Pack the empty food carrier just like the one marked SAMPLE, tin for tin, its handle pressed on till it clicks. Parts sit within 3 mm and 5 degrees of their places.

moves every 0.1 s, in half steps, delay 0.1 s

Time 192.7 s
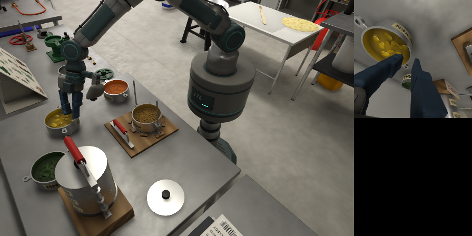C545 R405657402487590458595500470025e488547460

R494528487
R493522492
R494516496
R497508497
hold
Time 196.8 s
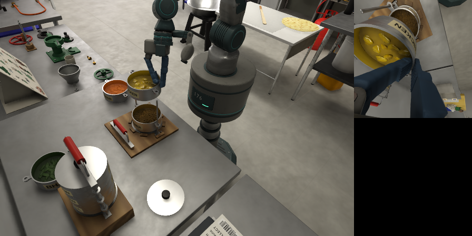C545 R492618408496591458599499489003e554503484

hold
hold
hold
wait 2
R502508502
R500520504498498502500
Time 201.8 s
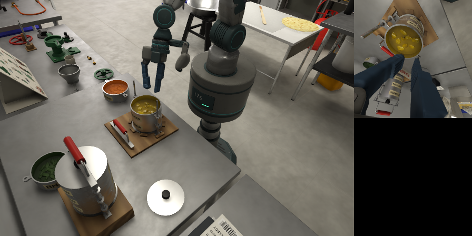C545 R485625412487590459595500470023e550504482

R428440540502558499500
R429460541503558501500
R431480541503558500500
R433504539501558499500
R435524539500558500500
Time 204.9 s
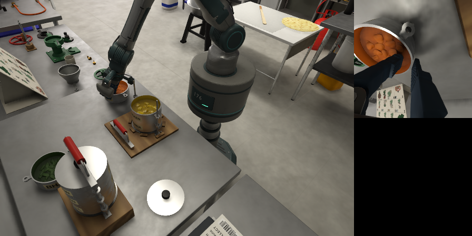C545 R428665446462592509476500403025e503528464

hold
R504496501500500500475
hold
hold
R502498500
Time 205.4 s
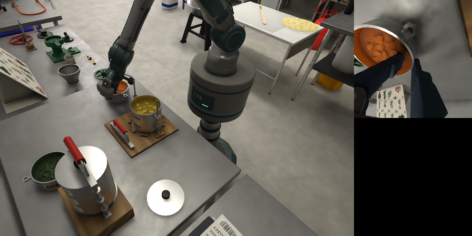C545 R428665447462592509476500403015e503528464

hold
hold
hold
hold
R502482500
R502462500
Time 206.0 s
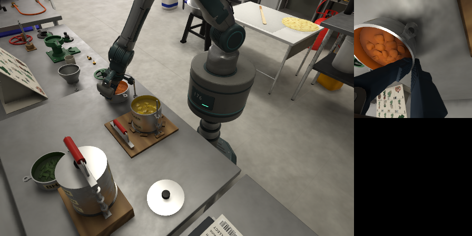C545 R428665446462592509476500403003e503529464

R506434499
R513412493
R518398483502502500500
R523396476
R525396471502502499500
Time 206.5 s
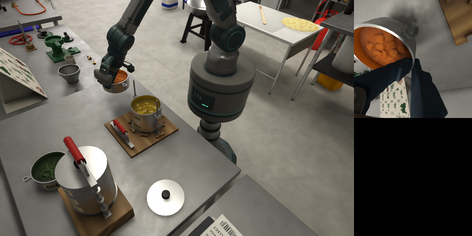C545 R430646444462592509475499403003e514520468

R525396471
R527394470502502499500
R530396467
R538404456500502500500
R546414448500504500500
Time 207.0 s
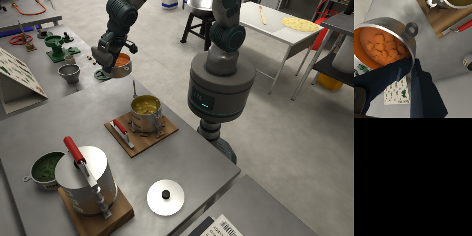C545 R437619436462592510473500404003e530511472

R557434436502504499500
R564452427
R568476421502502499500
R571492418499504498500
R570506417
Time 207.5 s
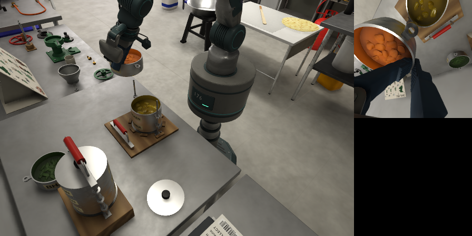C545 R453607417463592512470500405003e540508470

R571512420500502500500
R563522431502502499500
R552532442
R531538466
R513534489
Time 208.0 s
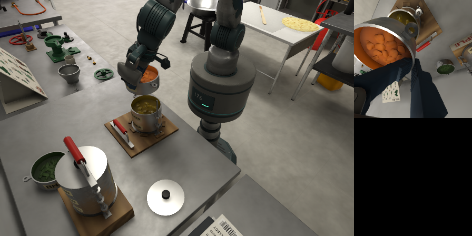C545 R468614398463592512468500405003e542510461

R503518501
hold
hold
R503496501
hold
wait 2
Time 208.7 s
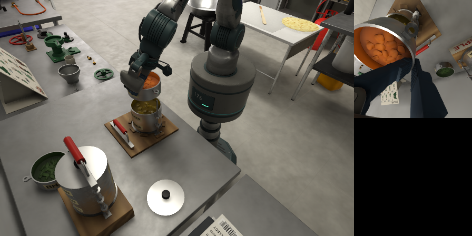C545 R469618398463592512468500405003e541511458

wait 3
R501496504
hold
R501494504
hold
hold
R503508503
R503520503
R504526505
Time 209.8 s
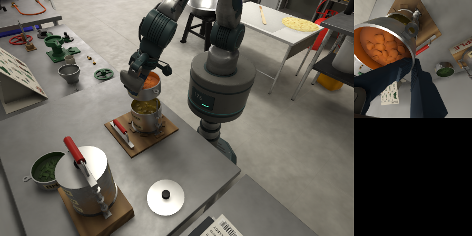C545 R469619398463592512468499405003e541511458

R504524505503498501500
R504520505
R503518503502500499500
R501512502
R501508502
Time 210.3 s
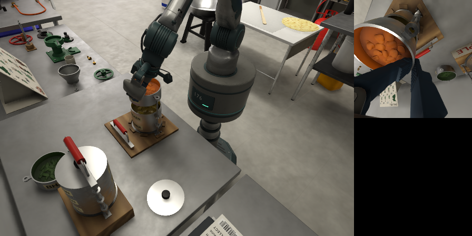C545 R469626399463592512469500405003e539513456

R501504504
R503504503
hold
R503498501
hold
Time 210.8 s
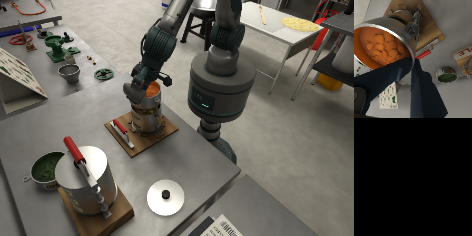C545 R469629399463592512469500405003e538514454

hold
R501508502
R501520502
R501526504
R503522503
R503516503
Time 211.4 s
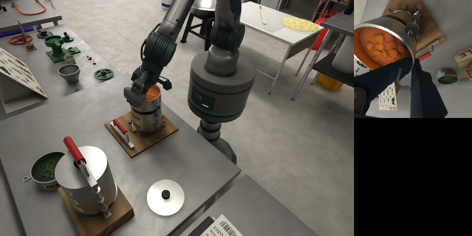C545 R469633399463592512469500405003e537515453

R503510501
hold
hold
hold
R501498504500500500516
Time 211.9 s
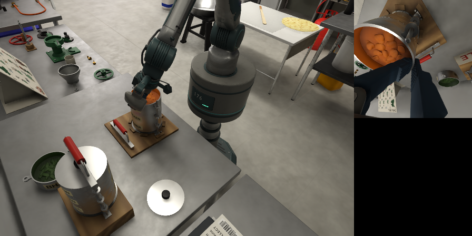C545 R469636398463592512469500405003e536516451

hold
hold
hold
hold
hold
hold
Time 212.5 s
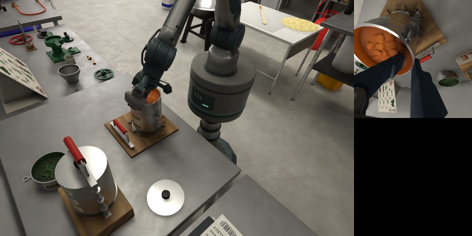C545 R469636399463592512469500405022e536516451

hold
R499484498
R498466494
R500442494
R506428492500496500507
R521438468500484500500
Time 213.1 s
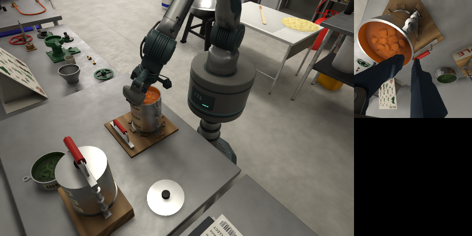C545 R469628397463592512469500405022e537514453

R538460440500474500513
R545482423501468502500
R548494420500466502506
R549502422500464500500
R547506422498464500504
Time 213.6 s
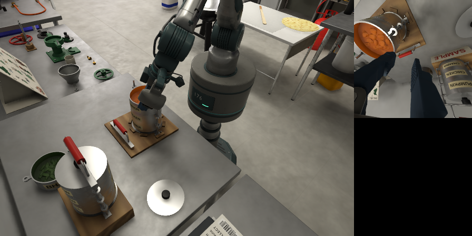C545 R480621380460592503495501400041e543513452

R547514425498464500500
R546522426498464500500
R545528429498464502500
R543534431498464502503
R541540434498464500500
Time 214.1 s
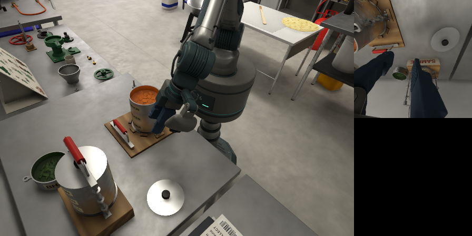C545 R492627359460591489528501404048e546517443

R540546435498464499500
R541552437498464499500
R541554438497464501500
R539556439497464501500
R536558438497464501500
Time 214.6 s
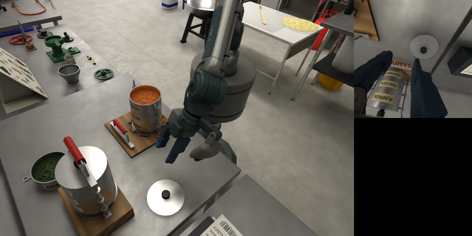C545 R503641341465591477558501418048e547525432

R528560443497470500500
R518560452498476499500
R506550467499486499500
R498534483497494500500
R496516496497498500500
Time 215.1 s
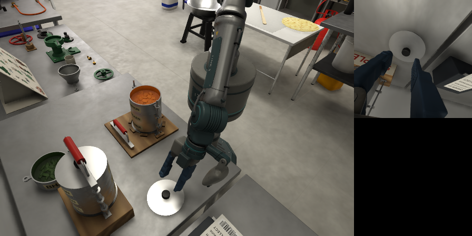C545 R508656328471591470574501432048e546536420

hold
hold
hold
R493508501
R483520499
R480532496
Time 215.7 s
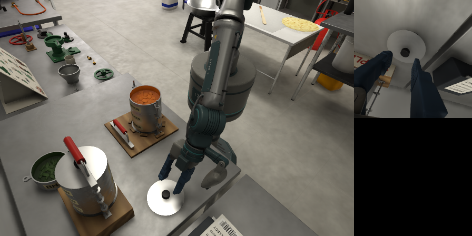C545 R508658327471591469574500433048e545538418

R482534495
R485532495
R485530495
R486524499
R487516501
